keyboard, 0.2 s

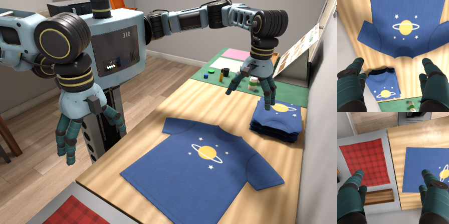R -168 320 346, 0 100 0, 65 0 76, 112, tips 19 -66 131, 19 66 131, -19 66 131, -19 -66 131. L 262 352 576, 0 100 0, -74 0 68, 112, tips 19 66 131, 19 -66 131, -19 -66 131, -19 66 131. Base. Camera 584, 0 58 81, 100 0 0

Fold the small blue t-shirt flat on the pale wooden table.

R> a7 r2 s18 i1 e1 l3
